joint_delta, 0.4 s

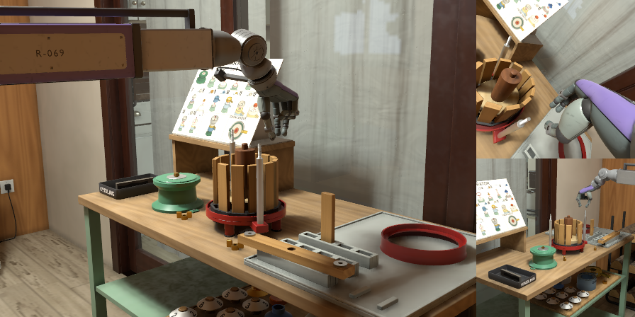R joints 3 90 131 16 -52 -31, 777 18 266, 9 -5 -100, 93 36 6, 26, tips 15 27 122, 24 68 123, 6 68 123, -9 32 79, -18 32 70. Torso joints 696. Base. Camera -13 -948 456, 56 80 -20, 82 -58 -2

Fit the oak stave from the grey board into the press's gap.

R579458535491514541500t500500500i500501500m500500500r500499499l500500500
